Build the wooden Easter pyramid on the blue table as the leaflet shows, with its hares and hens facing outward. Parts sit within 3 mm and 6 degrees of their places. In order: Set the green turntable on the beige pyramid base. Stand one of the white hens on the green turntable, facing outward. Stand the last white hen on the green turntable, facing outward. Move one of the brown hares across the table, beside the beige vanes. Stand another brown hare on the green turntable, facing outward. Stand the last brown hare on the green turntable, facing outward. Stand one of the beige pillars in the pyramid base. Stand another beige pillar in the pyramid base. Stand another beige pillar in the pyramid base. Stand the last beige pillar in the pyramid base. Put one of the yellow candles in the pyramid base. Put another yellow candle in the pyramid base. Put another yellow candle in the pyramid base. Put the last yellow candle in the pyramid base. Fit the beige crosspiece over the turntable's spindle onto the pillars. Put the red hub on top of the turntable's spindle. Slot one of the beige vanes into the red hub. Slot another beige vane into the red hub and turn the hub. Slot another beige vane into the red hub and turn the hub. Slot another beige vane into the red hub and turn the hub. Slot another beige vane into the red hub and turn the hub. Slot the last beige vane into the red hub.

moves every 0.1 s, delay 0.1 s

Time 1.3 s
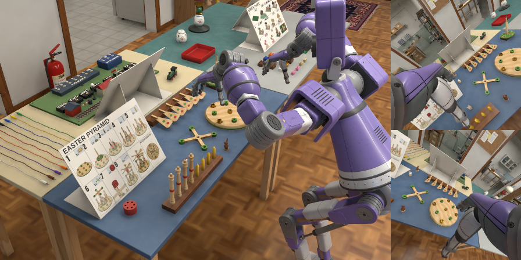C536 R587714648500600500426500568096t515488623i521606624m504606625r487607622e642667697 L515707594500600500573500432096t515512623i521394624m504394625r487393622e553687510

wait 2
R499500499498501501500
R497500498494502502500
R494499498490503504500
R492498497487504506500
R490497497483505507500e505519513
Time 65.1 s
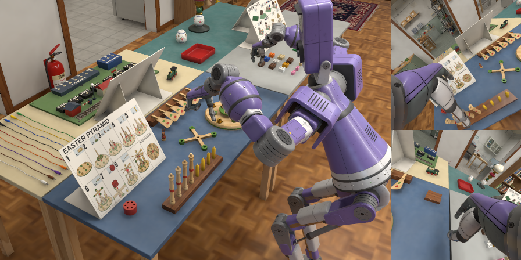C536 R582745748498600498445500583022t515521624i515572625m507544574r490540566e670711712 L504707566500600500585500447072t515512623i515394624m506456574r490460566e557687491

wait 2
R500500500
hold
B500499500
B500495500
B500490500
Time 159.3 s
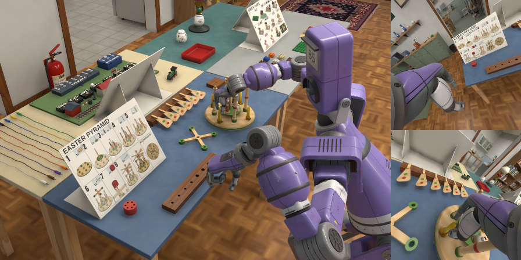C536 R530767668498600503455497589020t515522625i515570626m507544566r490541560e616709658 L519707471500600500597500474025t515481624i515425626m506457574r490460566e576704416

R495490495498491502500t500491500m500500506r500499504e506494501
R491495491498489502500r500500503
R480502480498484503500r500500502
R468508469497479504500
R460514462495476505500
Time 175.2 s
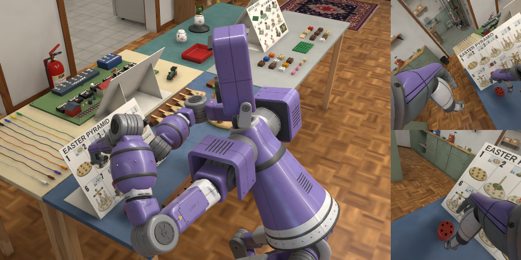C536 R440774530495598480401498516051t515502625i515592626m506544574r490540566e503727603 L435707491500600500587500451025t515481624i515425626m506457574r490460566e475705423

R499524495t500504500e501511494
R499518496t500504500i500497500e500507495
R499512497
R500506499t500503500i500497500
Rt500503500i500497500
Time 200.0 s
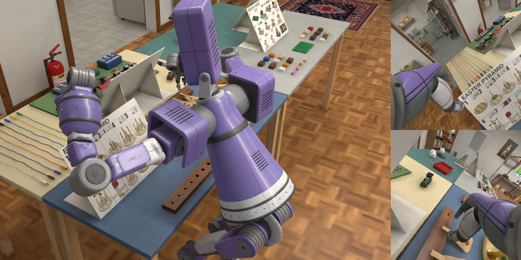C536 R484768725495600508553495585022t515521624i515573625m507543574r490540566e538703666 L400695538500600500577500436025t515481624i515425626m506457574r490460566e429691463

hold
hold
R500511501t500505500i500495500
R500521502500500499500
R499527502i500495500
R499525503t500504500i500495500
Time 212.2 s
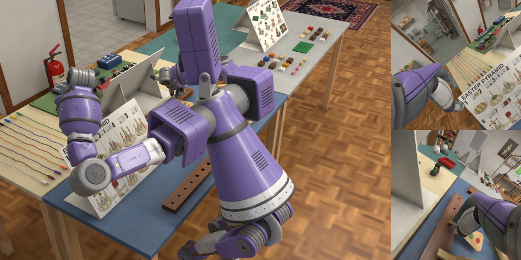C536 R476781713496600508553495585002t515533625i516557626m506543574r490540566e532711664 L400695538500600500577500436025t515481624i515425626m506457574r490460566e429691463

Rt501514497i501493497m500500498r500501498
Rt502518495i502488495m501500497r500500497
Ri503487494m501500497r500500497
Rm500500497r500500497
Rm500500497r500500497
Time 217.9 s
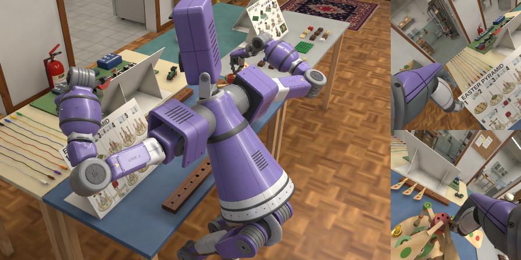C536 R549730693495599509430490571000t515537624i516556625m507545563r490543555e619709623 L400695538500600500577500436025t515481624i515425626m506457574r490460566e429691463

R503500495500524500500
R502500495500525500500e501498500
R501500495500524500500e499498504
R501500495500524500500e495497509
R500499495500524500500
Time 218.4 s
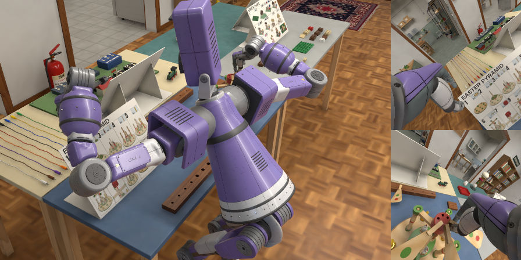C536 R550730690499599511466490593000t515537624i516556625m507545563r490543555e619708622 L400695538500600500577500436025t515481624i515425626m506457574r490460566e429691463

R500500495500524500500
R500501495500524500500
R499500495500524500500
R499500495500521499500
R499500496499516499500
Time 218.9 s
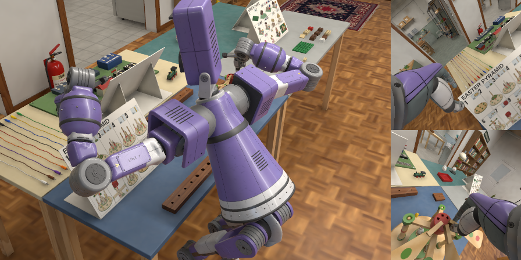C536 R550730688503599511508489599000t515537624i516556625m507545563r490543555e616704629 L400695538500600500577500436025t515481624i515425626m506457574r490460566e429691463

R499500498500509500500
R499500499500504500500
hold
R500500500
Rt503512496i502487496
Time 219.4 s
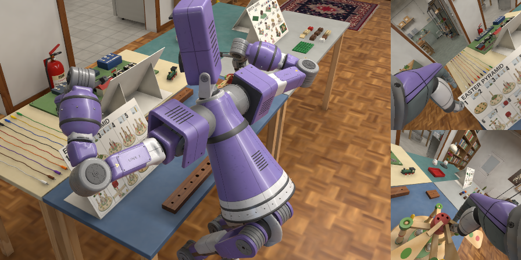C536 R550730687505599510520489597000t515537624i516556625m507545563r490543555e613702634 L400695538500600500577500436025t515481624i515425626m506457574r490460566e429691463

R500501500t501506498i501494498
Rt500499500i500500499
R500501500i500501500
Rt500499500i500502500
Rt500498500i500502500
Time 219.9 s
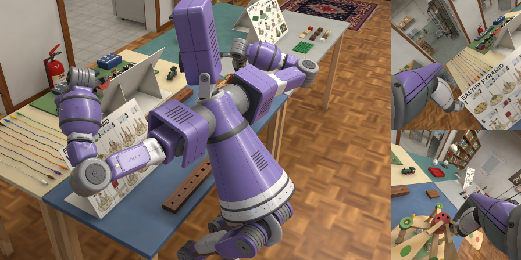C536 R550731687505599510519489598002t515535625i516558625m507545563r490543555e613702634 L400695538500600500577500436025t515481624i515425626m506457574r490460566e429691463

Rt500496500i499504500
R499493500t500491500i499509500m500499505r500498504
R498483500499501501500t500488500i499512500r500497506
R494479503499502501500m500499508r500498508
R489482507500504501500
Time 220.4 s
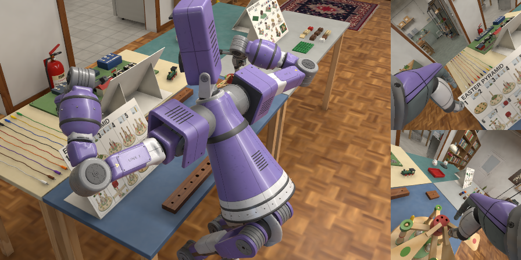C536 R550726687504599509520490597017t515524625i515570625m507544567r490541560e612702635 L400695538500600500577500436025t515481624i515425626m506457574r490460566e429691463

R477491516500505501500m500500505r500500504
R464498524499506502500
R452508528499507502500m499500502
R445516527500507502500r500500501
R442523523501506502500e449491533 Le500500501
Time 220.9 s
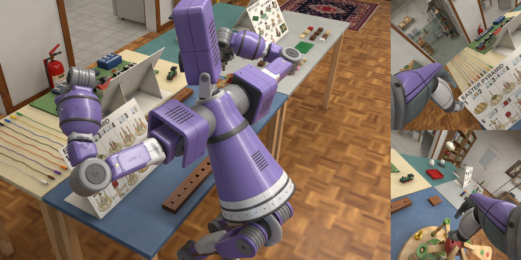C536 R533725697503600507531492595022t515521625i515572625m506543574r490540565e598697650 L400695538500600500577500436025t515481624i515425626m506457574r490460566e429691463

R441527518501505502500
R441529512501505502500
R440534507500505502500
R441536502500504503500
R442537499501504502500e444508510
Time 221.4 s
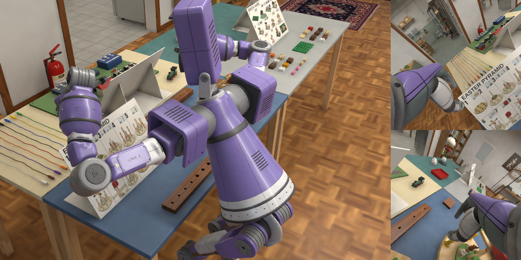C536 R502740704500600507540494592022t515521625i515572625m506543574r490540566e570695664 L400695538500600500577500436025t515481624i515425626m506457574r490460566e429691463

R444537495501505502500e442510506
R444539491501505502500e441514502
R451540489500505502500e449518497
R457536489500505503500
R469532491501505503500
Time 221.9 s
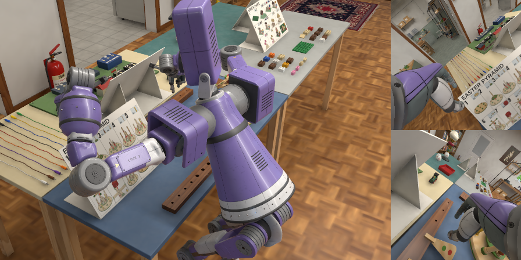C536 R475759700498600507548495588022t515521625i515572625m506543574r490540566e540701667 L400695538500600500577500436025t515481624i515425626m506457574r490460566e429691463

R482527494501504502500
R493515498
R498506500500501501500
R500501500
hold
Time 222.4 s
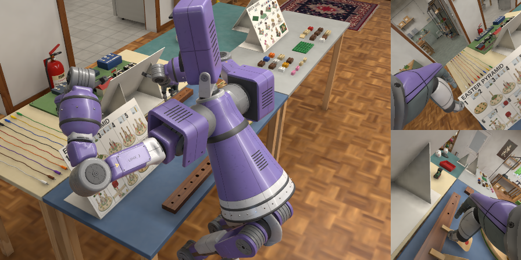C536 R468769698496600508553495585022t515521625i515572625m506543574r490540566e530707664 L400695538500600500577500436025t515481624i515425626m506457574r490460566e429691463

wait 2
Re499496501
Re497488501
Re495482501
Re494479500
Re493479499
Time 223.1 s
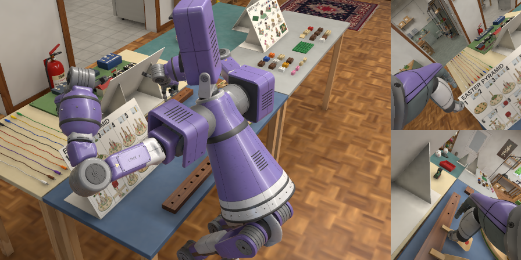C536 R468768698496600508553495585022t515521625i515572625m506543574r490540566e529703664 L400695538500600500577500436025t515481624i515425626m506457574r490460566e429691463

Re491476497
Re490477496
hold
hold
hold
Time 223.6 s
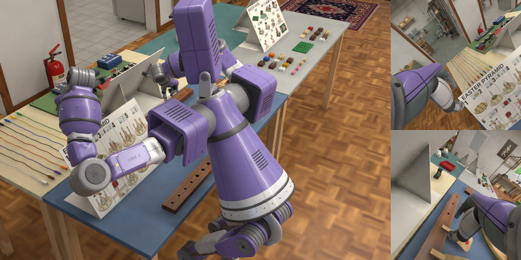C536 R468769698496600508552495585022t515521625i515572625m506543574r490540566e525693663 L400695538500600500577500436025t515481624i515425626m506457574r490460566e429691463

hold
hold
R499510502t500505500i500496500
R499520504t500506500i500495500e492510499
R499527504501501499500t500505500i500495500e490512497
R499523504t500505500i500495500
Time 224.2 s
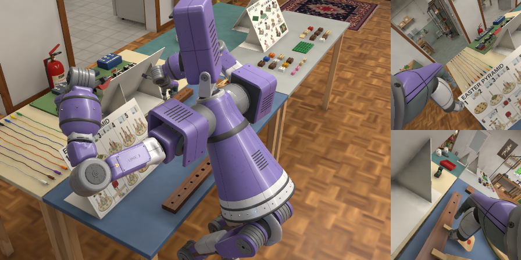C536 R468773699496600508553495585016t515525625i515570625m506543574r490540566e524695663 L400695538500600500577500436025t515481624i515425626m506457574r490460566e429691463

R499517503t500505500i500495500
R500512501t500505500i500495500
R500505500t500504500i500495500
R500502500t500505500i500494500
Rt500505500i500494500
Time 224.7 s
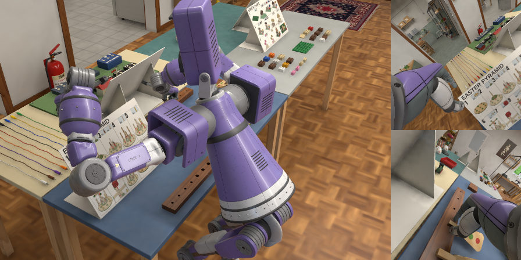C536 R467780700497600509553494584006t515532625i516562626m506543574r490540566e521699662 L400695538500600500577500436025t515481624i515425626m506457574r490460566e429691463

Rt500505500i501494500
Rt500500499i501494500
Rt501504498i501495498
R500499500t501510497i501491496m500500498r500500498
R501491500t501517495i502488495m501500497r500500497
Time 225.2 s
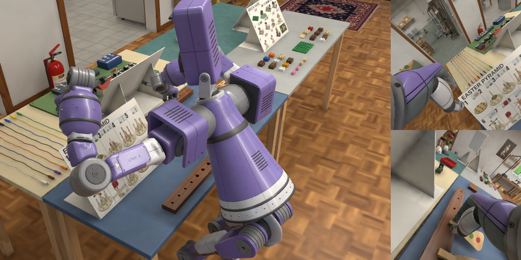C536 R467781700496600509553494584000t515534624i516556626m506543574r490540566e521700662 L400695538500600500577500436025t515481624i515425626m506457574r490460566e429691463

R502481499500498500500i502487495m501500497r500500497
R505475499500492499500t502515495m500500497r500500497
R510472499500484499500m500500497r500500497
R521466500500479498500m500500497r500500497e544472509
R532459499499476498500m500500497r500501497e561476508
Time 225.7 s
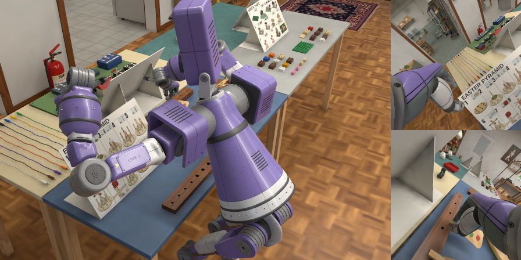C536 R469771700496600509543494590000t515537624i516556626m506543569r490541561e528694664 L400695538500600500577500436025t515481624i515425626m506457574r490460566e429691463

R540455499499477498500e572482504
R544455500500479498500m500500497r500501497e575491498
R547457500500480498500e578497491
R549459500500480498500e576509485
R551462500500481498500m500501498r500501499
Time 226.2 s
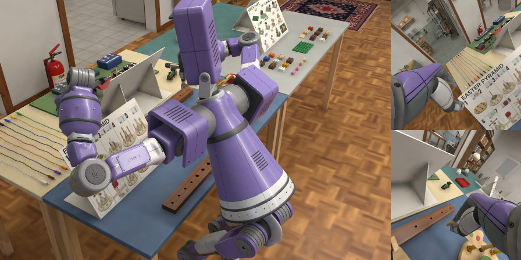C536 R489749700496600508505493600000t515537624i516556626m507544565r490542557e564686665 L400695538500600500577500436025t515481624i515425626m506457574r490460566e429692463

R554463500501481498500
R554468498501481498500
R556469497501480498500
R557472496501479498500e548529462
R558474495501478498500e540523461
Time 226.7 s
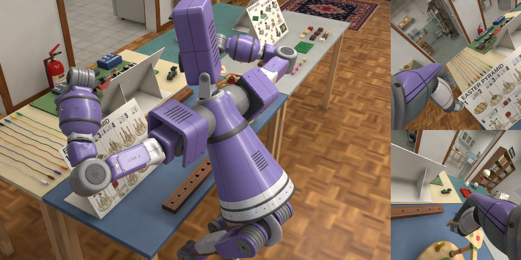C536 R517731699496600508471491595000t515537624i516556626m507545563r490543556e598698650 L400695538500600500577500436025t515481624i515425626m506457574r490460566e429692463

R557479493501477498500e535520460
R553485492501475498500e528521463
R542494492502474499500e518517471
R530502493502476499500e512512478
R516508496501482499500e508503486
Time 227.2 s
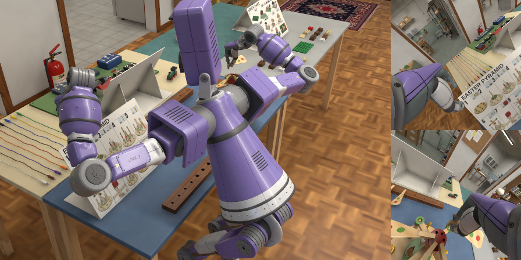C536 R544722695495599510434489575000t515537624i516556626m507545563r490543556e614709631 L400695538500600500577500436025t515481624i515425626m506457574r490460566e429691463

R507511498500489499500e505499492
R502508500500495499500e502499497
Re501498499
hold
R499501500
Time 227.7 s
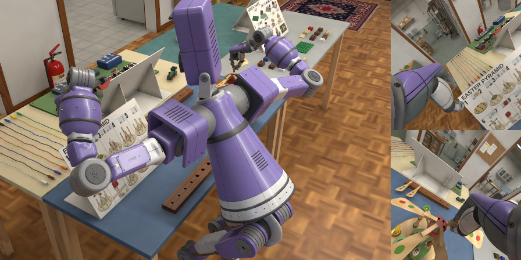C536 R548725694494599510422489561000t515537624i516556626m507545563r490543556e617710627 L400695538500600500577500436025t515481624i515425626m506457574r490460566e429691463

hold
R500501499
R501501495
R502502491501501501500
R502503494
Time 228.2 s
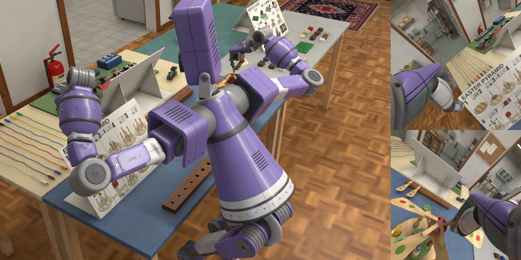C536 R548725693494599510422489561000t515537624i516556626m507545563r490543556e617710626 L400695538500600500577500436025t515481624i515425626m506457574r490460566e429691463

R500504499
hold
hold
hold
Rt503514495
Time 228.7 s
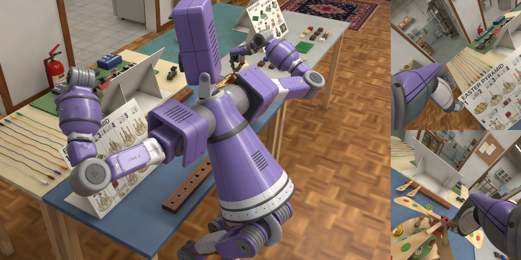C536 R548727692494599511422488562000t515537624i516556626m507545563r490543556e618711624 L400695538500600500577500436025t515481624i515425626m506457574r490460566e429691463

R500500501
R500502502500501500500
R500504503
R500505502
R501505501501501500500
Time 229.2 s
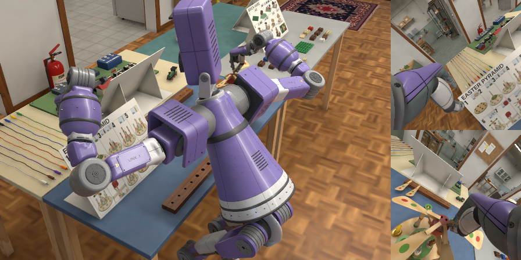C536 R548728693494599511423488563000t515537624i516556626m507545563r490543556e618711624 L400695538500600500577500436025t515481624i515425626m506457574r490460566e429691463

R501506500
R500506499
R499506499
hold
R500501500
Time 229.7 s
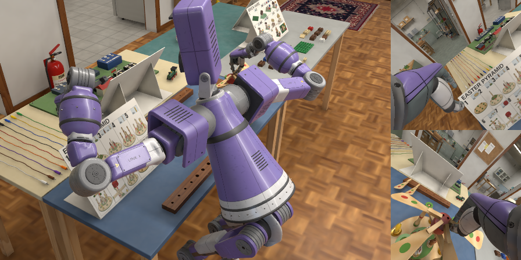C536 R548731693494599512423488563000t515537624i516556626m507545563r490543556e618711623 L400695538500600500577500436025t515481624i515425626m506457574r490460566e429691463

hold
R500500500500501500500
R500500500
hold
hold
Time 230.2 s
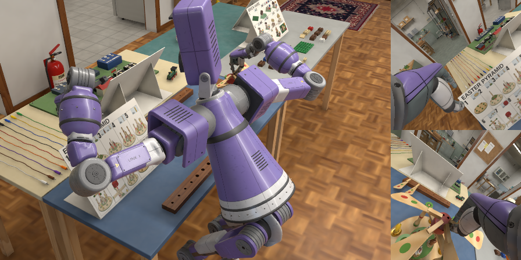C536 R548731693494599512424488564000t515537624i516556626m507545563r490543556e618711623 L400695538500600500577500436025t515481624i515425626m506457574r490460566e429691463

R501499500500504500500e499504500
R501499499500510500500
R502499497500517500500
R503500496500521500500
R502500495500523500500
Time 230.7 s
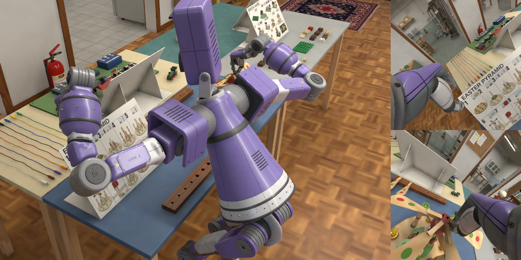C536 R549730692496599512436488576000t515537624i516556626m507545563r490543556e619712622 L400695538500600500577500436025t515481624i515425626m506457574r490460566e429691463

R502500495500524500500e498499503
R501500495500524500500
R501500496500524500500
R500500495500523499500
R500500495500523500500
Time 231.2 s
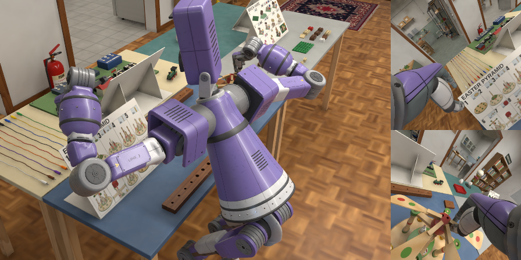C536 R550730690501599513473488596000t515537624i516556626m507545563r490543556e619710623 L400695538500600500577500436025t515481624i515425626m506457574r490460566e429691463

R500500495500524500500
R499500495500524500500i503485494e489492521
R498500496500521499500e488494522
R499500497500517500500
R500500498499510500500
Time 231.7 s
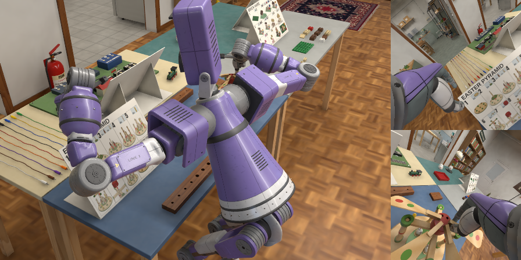C536 R550730687507599512512487598000t515537624i517556626m507545563r490543556e614706632 L400695538500600500577500436025t515481624i515425626m506457574r490460566e429691463

R500500499
hold
R500500500500500499500
hold
R499500500500500500500
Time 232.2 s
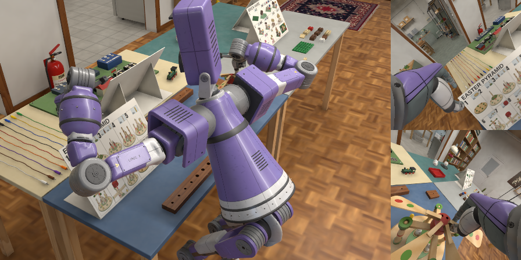C536 R550730687508599511518488598000t515537624i517556626m507545563r490543556e612704635 L400695538500600500577500436025t515481624i515425626m506457574r490460566e429691463

Rt502512496i501488495
Rt501505498i500495498
R500501500t500499500i501500500
Rt500499500i501501500
Rt500499500i500502500
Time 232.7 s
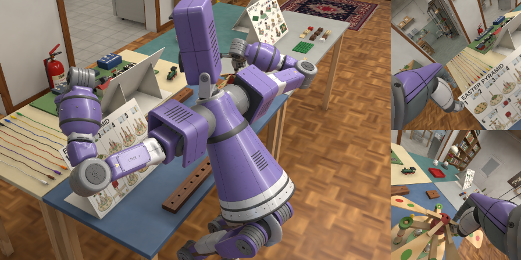C536 R550730687507599511518488598001t515535624i517557626m507545563r490543556e612704635 L400695538500600500577500436025t515481624i515425626m506457574r490460566e429691463

Rt500498500i499502500
Rt500496500i499505500m500500501
R499492500t500491500i499510500m500499505r500498505
R496483500500501501500t500488500i499512500m500499504r500499505
R487478507500503501500m500498505r500499505
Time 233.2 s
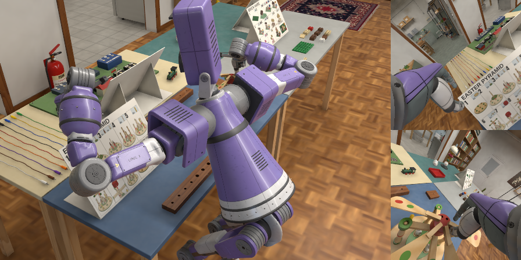C536 R550728687507599511518488598012t515528624i516566626m507544566r490541559e612704635 L400695538500600500577500436025t515481624i515425626m506457574r490460566e429691463

R476480515499505502500m500500506r500499505
R459487523499505502500m500500506r500499505
R446496525499505502500
R438506522500505502500
R435514517500505502500
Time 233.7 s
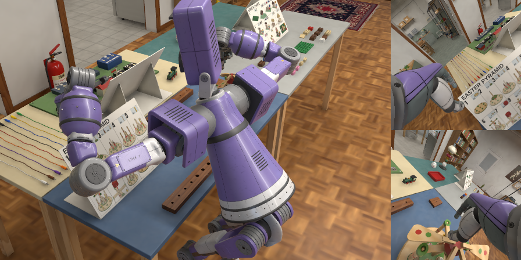C536 R531722696505600509526490596022t515521624i516572626m507543574r490540566e597696651 L400695538500600500577500436025t515481624i515425626m506457574r490460566e429691463

R435522511500504502500e442488527
R436527507500504502500e442490522
R438529502501504502500
R438533497501504502500
R440536492500505503500
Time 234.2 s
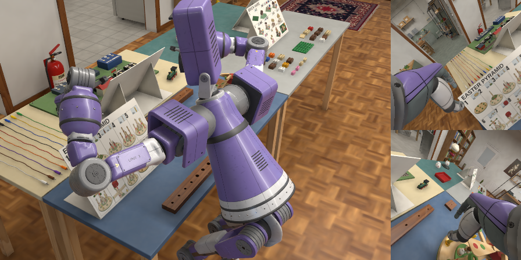C536 R498734700503600508534491594022t515521624i516572626m507543574r490540566e566691665 L400695538500600500577500436025t515481624i515425626m506457574r490460566e429691463

R441538488500505503500
R445539484500505503500
R448540480501506503500e444516494
R454540477501507503500
R461539476500508504500
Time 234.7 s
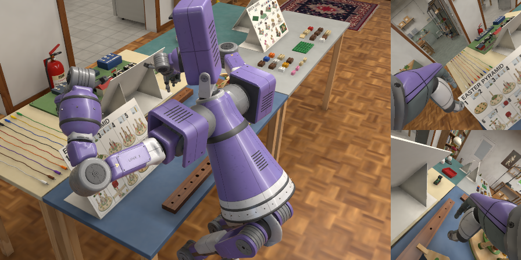C536 R469754692499600508544493589022t515521624i516572626m507543574r490540566e536698666 L400695538500600500577500436025t515481624i515425626m506457574r490460566e429691463

R475535482500507504500
R487526490500506503500
R495515496500503502500
hold
hold
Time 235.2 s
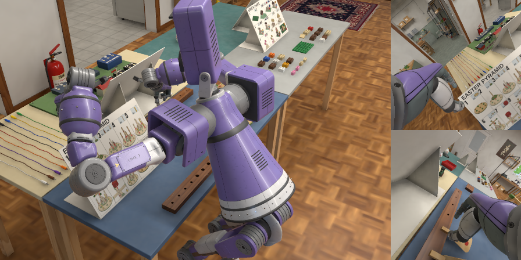C536 R459768686495600508553495585022t515521624i516572626m507543574r490540566e522706662 L400695538500600500577500436025t515481624i515425626m506457574r490460566e429691463

hold
R501511501t500502500i499498500
R501522502501500500500t500505500i499494500
R500527503t500505500i500494500e494511497
R499525503t500504500i500493500e494508497
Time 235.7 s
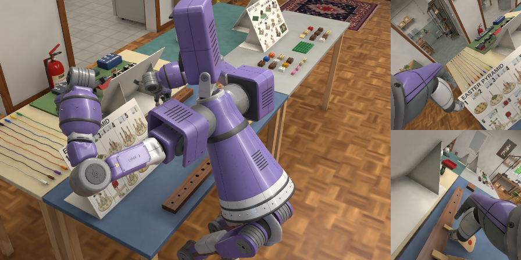C536 R460773686495600509553495585017t515524624i515569626m507543574r490540566e522709661 L400695538500600500577500436025t515481624i515425626m506457574r490460566e429691463

R500519502t500504500i501493500e496507498
R500512501t500504500i501493500
R500505501500500500500t500504500i501493500
Rt500504500i501493500
Rt500504500i501493500
